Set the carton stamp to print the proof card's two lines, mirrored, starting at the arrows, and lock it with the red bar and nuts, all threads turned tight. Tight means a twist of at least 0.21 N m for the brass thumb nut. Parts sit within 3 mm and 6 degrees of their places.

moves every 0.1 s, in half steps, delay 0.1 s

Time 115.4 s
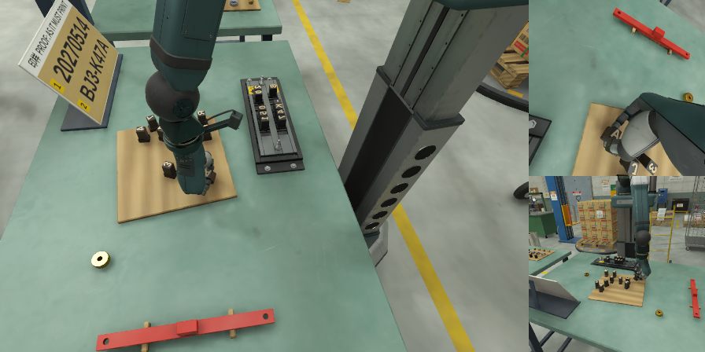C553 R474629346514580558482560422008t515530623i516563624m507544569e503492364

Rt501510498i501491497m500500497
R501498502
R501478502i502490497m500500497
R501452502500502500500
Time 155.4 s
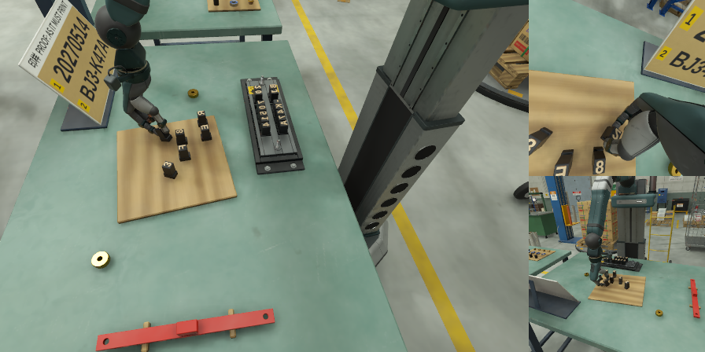C553 R441629379555580476426560531008t515530623i516563624m507543572e489500397

Rt501509498m500500497
Rt501510497i501490497m500500497
Rm500500497
hold
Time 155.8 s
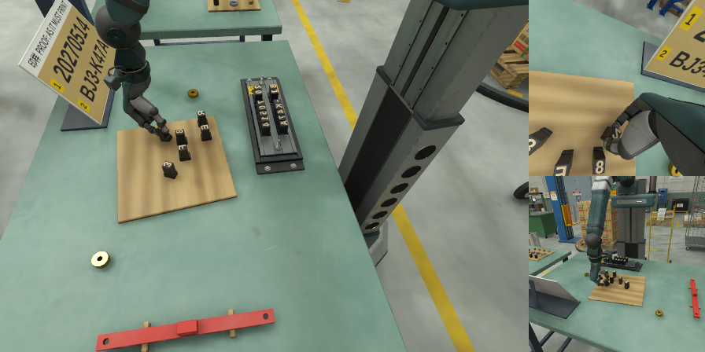C553 R441629379555580476426560531007t515531624i516563624m507543568e489500397

Ri501490497m500500497
R500498500
R502476499
R503450501500502500500m500501498
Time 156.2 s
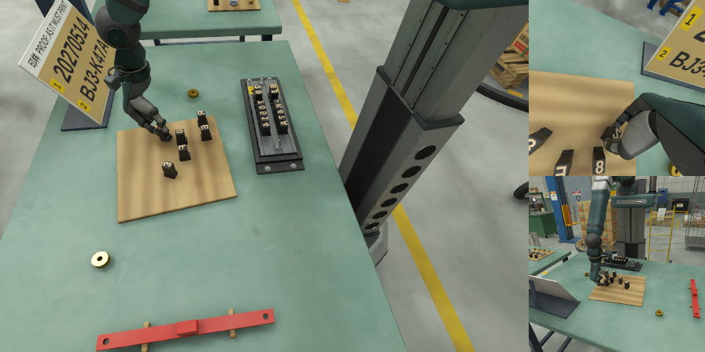C553 R441629379555580476426560531007t515531623i515563624m507543565e489500397

R511426507501512497500
R521416514502528493500
R542440526503552491500
R561474537506572485500
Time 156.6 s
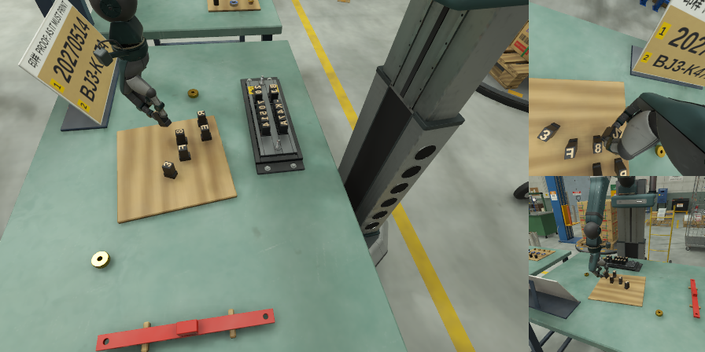C553 R443614380554579471431561539007t515532623i515563624m507544563e490485397

R568494541509582482500
R570498540511584484500
R571500538513584483500
R571500536516582484500
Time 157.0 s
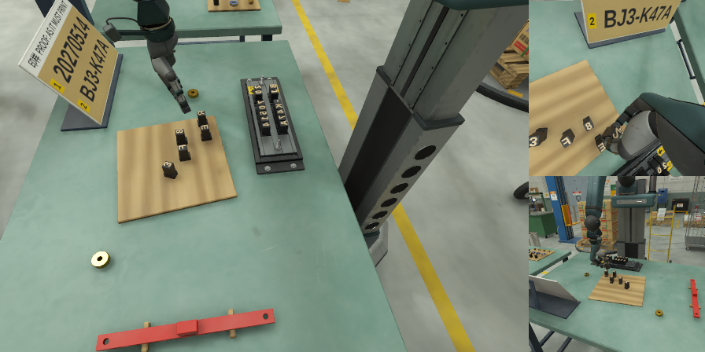C553 R457611388538577448471563572007t515532623i515563624m507544563e492475402

R570500534518580484500
R570498534520580485500
R571498531522578484500
R571498529524576484500
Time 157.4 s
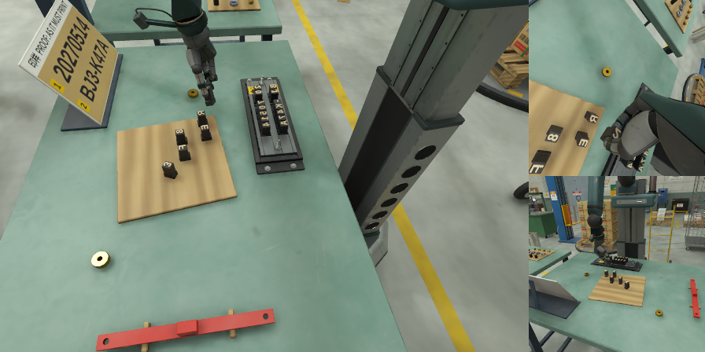C553 R471611396512581442527553580007t515532623i515563624m507544563e494470405

R570500528527576485500
R568498526529574484500
R566498527530572484500
R563500526531568486500
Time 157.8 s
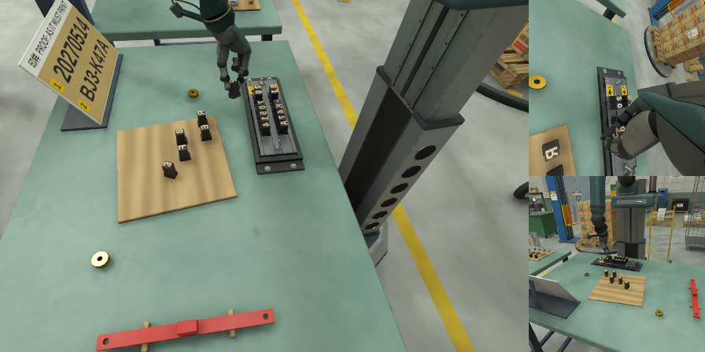C553 R486611403492591459573534560007t515532623i515563624m507544563e495467407

R553500520528556489500
R540500514522542491500
R527502510516530492500
R517506507511520494500
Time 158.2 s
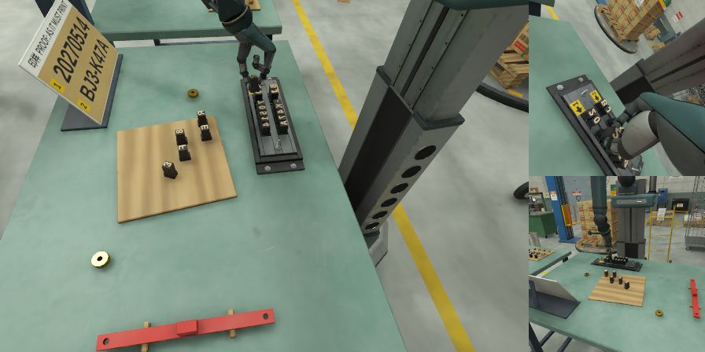C553 R497611409487598483594517528007t515532623i515563624m507544563e495468407

R510510505507512496500
R505514503504506499500
R503516501
R502516499
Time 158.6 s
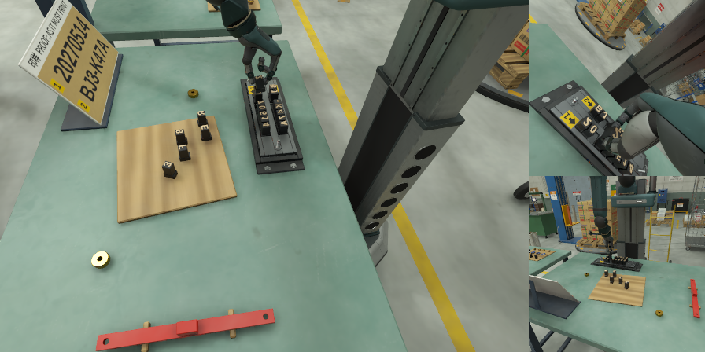C553 R500613410489599490597513519007t515532623i515563624m507544563e493470407

R500510500500500500500
hold
hold
hold
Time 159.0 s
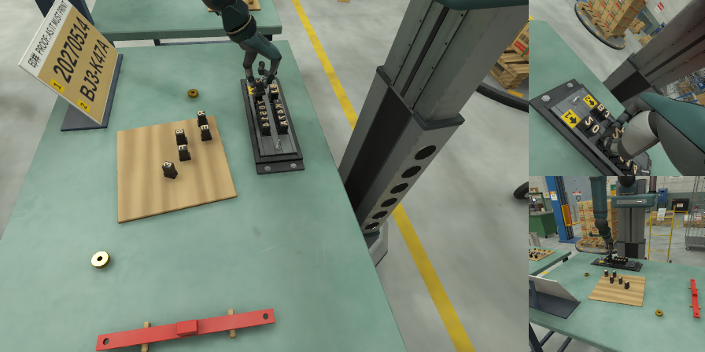C553 R500615410489599490597513518007t515532623i515563624m507544563e493472407

R503520501499502504500
R503538503500502506500
R503542501499500504500
R500538500
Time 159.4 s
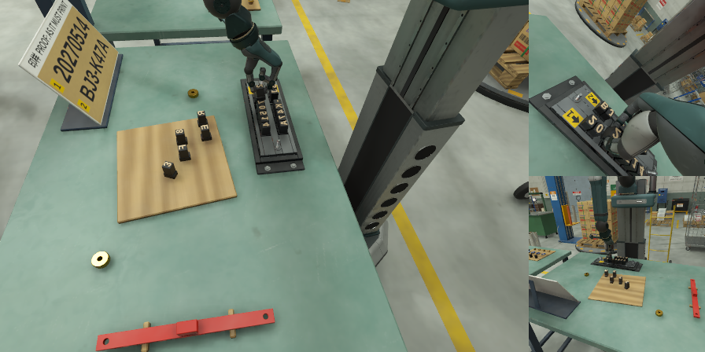C553 R500621411486599490597516518007t515532623i515563624m507544563e492476408

R501528497
R499516498
R496506501
R493502504500502500500t500509498i502489497m500501500
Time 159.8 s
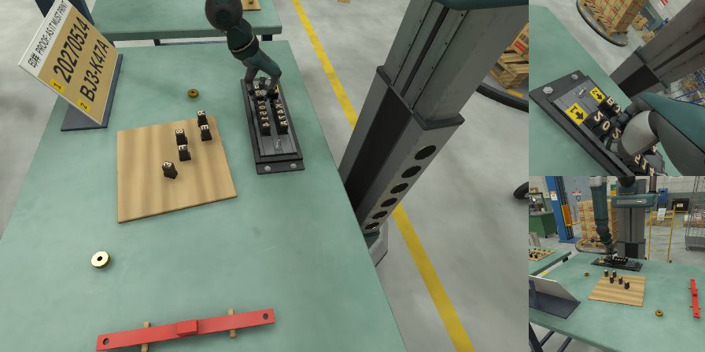C553 R500626410485598490597516518007t515532623i515563624m507544563e490481407

R495506504
R498510501
R501508497
R505506496
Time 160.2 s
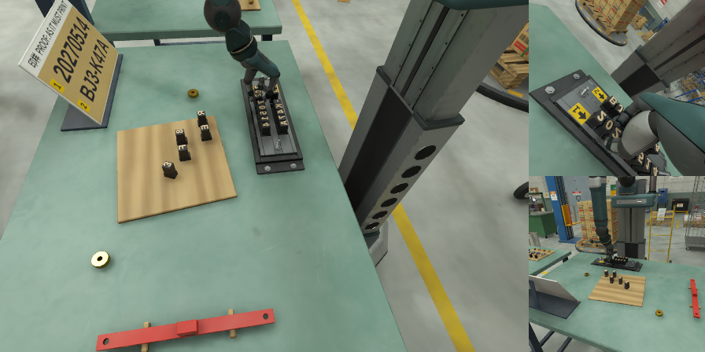C553 R500627411486598490597516517007t515532623i515563625m507545563e490483408

R507506496501498502500
R506504498
R504502499
hold
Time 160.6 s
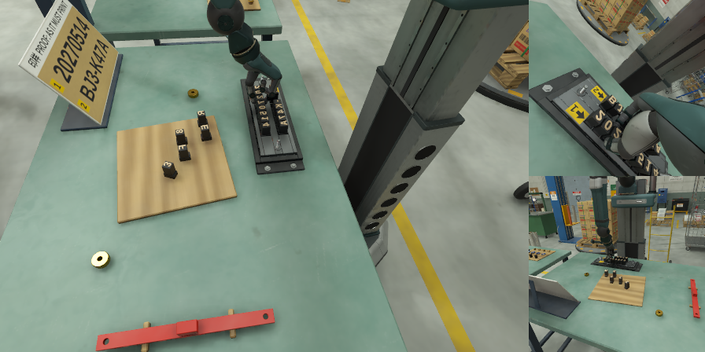C553 R501628410485598490597517518007t515532624i516562625m507545563e490483407

hold
Rt501510498i502489497
hold
hold
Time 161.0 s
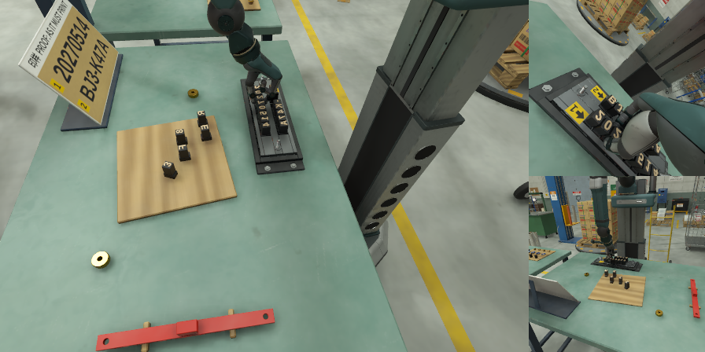C553 R501628410485598490597517518007t515531624i516562625m507545563e490483407

Rt500505498i500495498
R500500500t500500499i499500500
Rt500498500i500503500
Rt500497500i500503500
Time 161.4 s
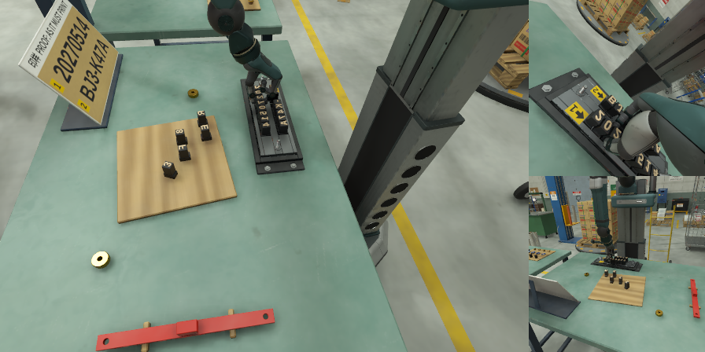C553 R501628410485598490597517518009t515530624i516563625m507545563e490483407

hold
hold
Ri500501500
hold
R500496500
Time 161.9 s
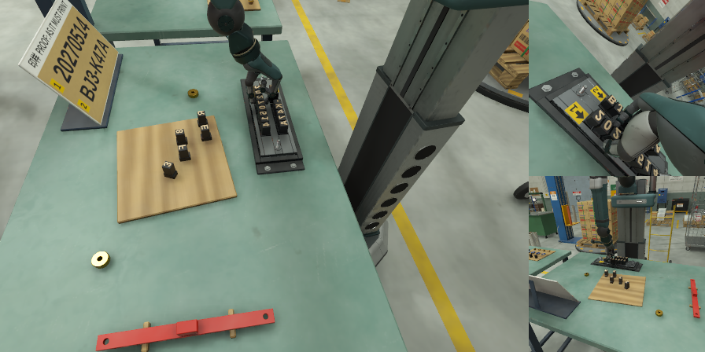C553 R501628410485598490597517518013t515528624i516565625m507545563e490483407

R500476500
R499452498498498501500t500493500i500506500m500499504
R491432490494484502500i500507501m500499506
R478426478486468502500t500494501i499506501m500500506
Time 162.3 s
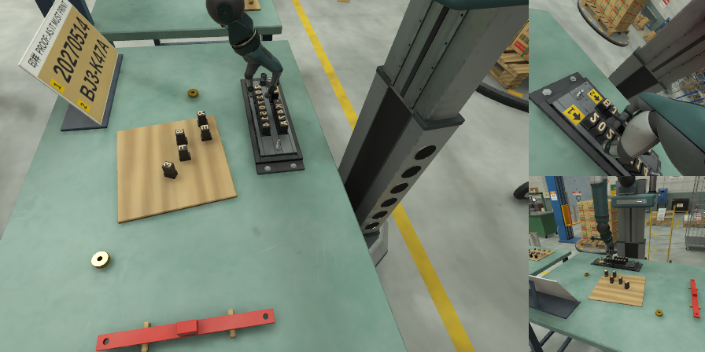C553 R501621410485598489596517520017t515525624i516569625m507545565e491478407

R462450462479448507500i499503500m499500506
R452480450471432509500m499499505
R444496445470424510500t500499500i500501500m500499504
R442502445472424511500m500500502
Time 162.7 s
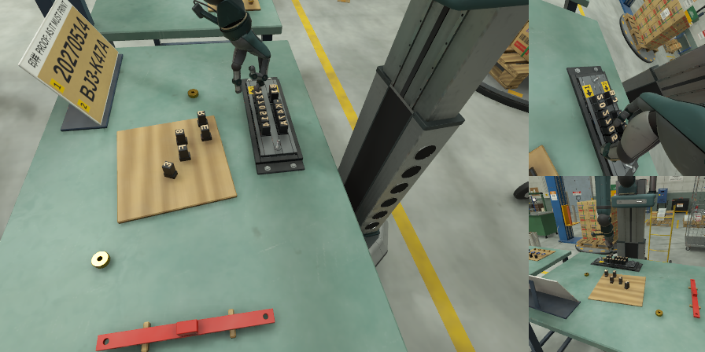C553 R492612400489594466579529554023t515520625i515573625m506544572e495467402

R442502445472424511500m500500501
R441502443474422511500m500500501
R441502442476422510500
R441502442478422511500
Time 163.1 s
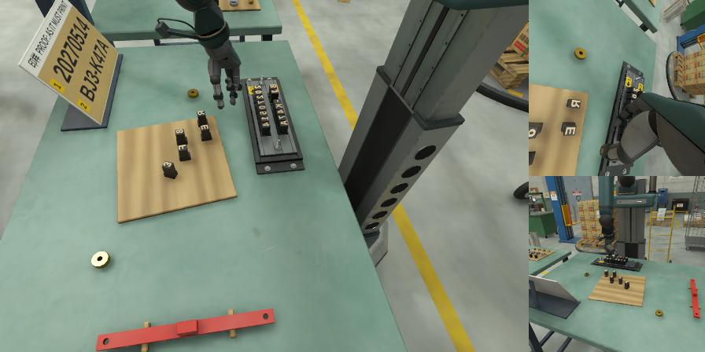C553 R480612386508584447535547581024t515520624i515574626m506543574e496469396

R441500442478422511500
R441500442480422511500
R440500440483422512500
R440500438485420511500
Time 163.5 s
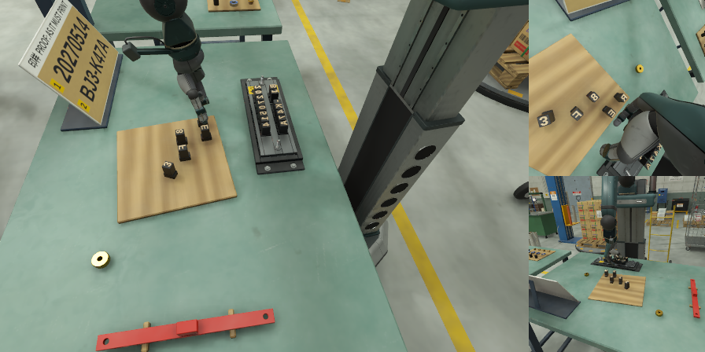C553 R468612373534578448483560578024t515520624i515574626m506543574e495473390

R441500435487420513500
R445500436487422513500
R450500445491430511500
R459500452493442511500
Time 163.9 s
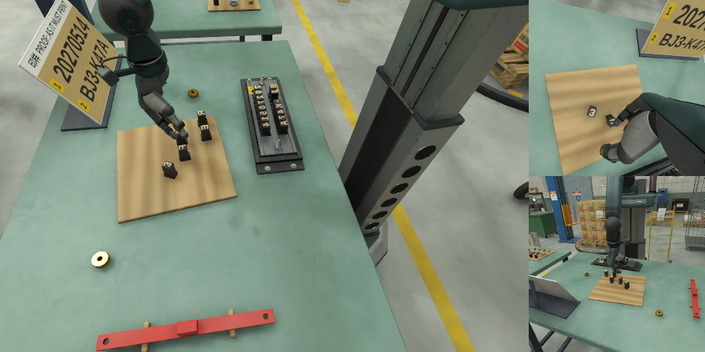C553 R458612361553577464443563552024t515520624i515574626m506543574e495479384

R470502466494458508500
R482504477497470505500
R489506485497480505500
R491510490499488504500
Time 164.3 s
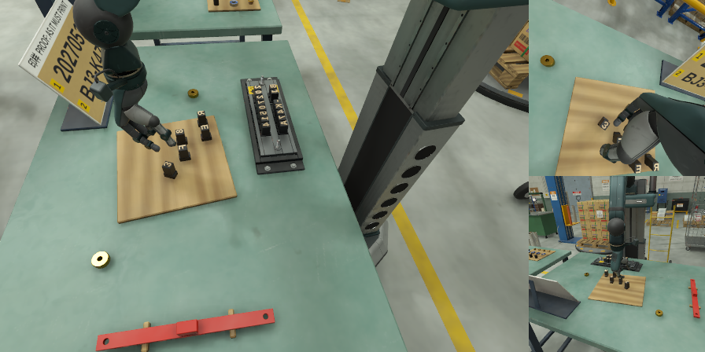C553 R451612353558579482425561525024t515520624i515574626m506543574e495485381

R494514496499494503500
R499518498
R500520500500500500500
R500520500
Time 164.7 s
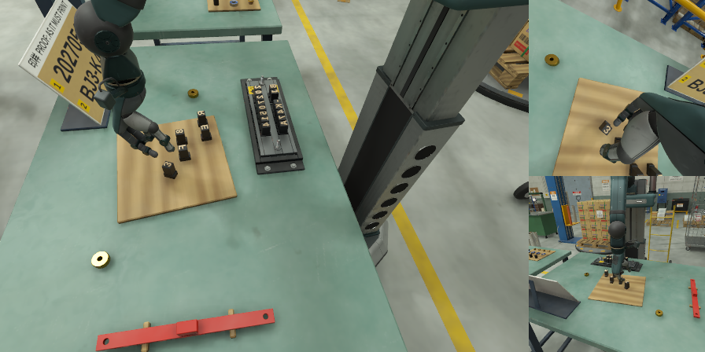C553 R450616352558580484423560521024t515520624i515574626m506543574e495488380

hold
hold
hold
R502516499
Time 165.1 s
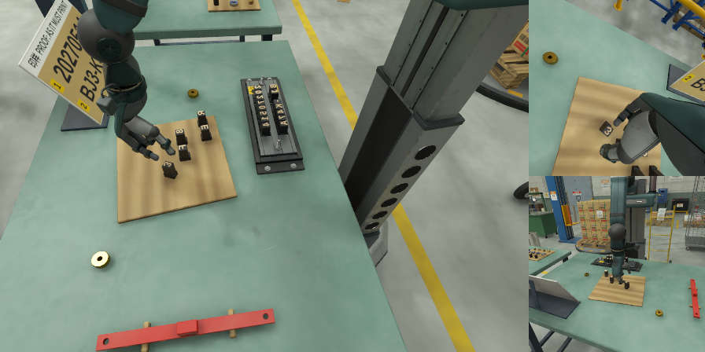C553 R450618352558580484423560521024t515520624i515574626m506543574e495490380

R502532499
R500542500
R500542500
R500534500
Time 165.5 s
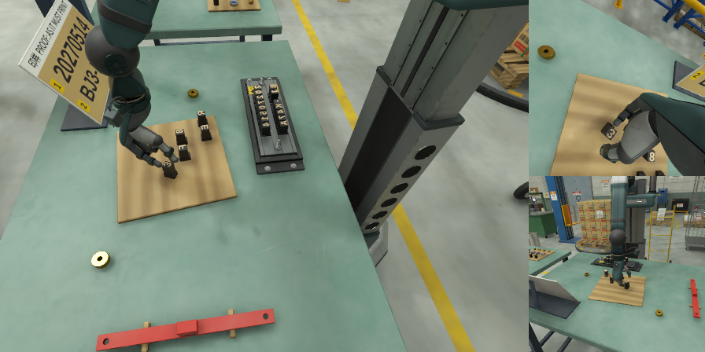C553 R450625352558580484423560521024t515520624i515574626m506543574e494496379

R500522500t500505500i500495500
R500510500
R500504500t500505500i500495500
R500502500t500504500i500494500
